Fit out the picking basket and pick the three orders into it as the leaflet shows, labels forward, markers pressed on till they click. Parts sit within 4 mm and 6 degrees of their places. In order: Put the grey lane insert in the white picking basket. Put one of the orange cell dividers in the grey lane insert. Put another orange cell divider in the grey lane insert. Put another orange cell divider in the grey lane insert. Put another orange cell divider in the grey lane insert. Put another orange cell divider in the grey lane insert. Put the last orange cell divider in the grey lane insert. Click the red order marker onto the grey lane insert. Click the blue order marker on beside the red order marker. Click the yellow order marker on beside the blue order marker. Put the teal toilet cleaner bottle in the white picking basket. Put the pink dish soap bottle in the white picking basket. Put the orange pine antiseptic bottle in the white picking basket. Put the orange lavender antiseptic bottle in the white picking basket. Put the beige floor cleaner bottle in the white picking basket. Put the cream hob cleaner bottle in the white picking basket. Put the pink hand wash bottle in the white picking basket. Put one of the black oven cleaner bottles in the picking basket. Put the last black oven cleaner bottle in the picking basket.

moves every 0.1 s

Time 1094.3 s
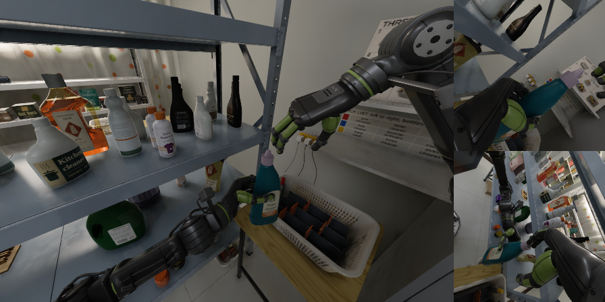C530 R543541324499595531400500497068t515505624i524588625m507588625r490540566l479539559e613547290 L531579330599500512512500401041t514482624i520426625m504425625r487425622l473412610e423613275 E493530

hold
R500499498500499500500 L508505498500503500500
R500499498500498500500 L516512497500505501500
R500499498500498500500 L522517496500507501500
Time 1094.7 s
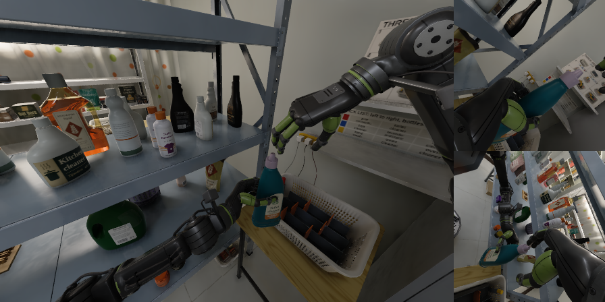C530 R544541324498595531400500495068t515505624i524588625m507588625r490540566l479539559e614547290 L535582330600500508508500400041t514482624i520426625m504425625r487425621l473412610e425614276 E493530

R499499498500498500500 L524519496500508501500
R499499498500498500500 L520517496500506501500
R499499498500498500500 L514512497500505501500
L507505498
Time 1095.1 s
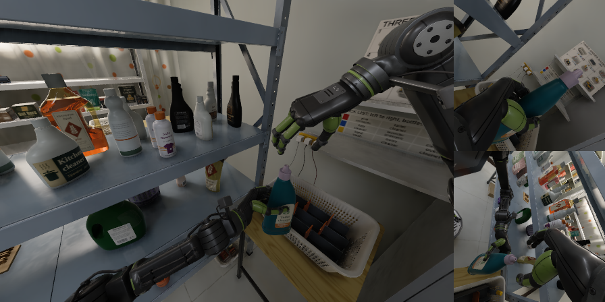C530 R544541324497595531400500492068t515505624i524588625m507588625r490540566l479539559e613548290 L544590328600502498498500400041t514482624i520426625m504425625r487425621l473412610e429614277 E493530

hold
hold
L498497498
R499500498t500507500i500495500m500495500
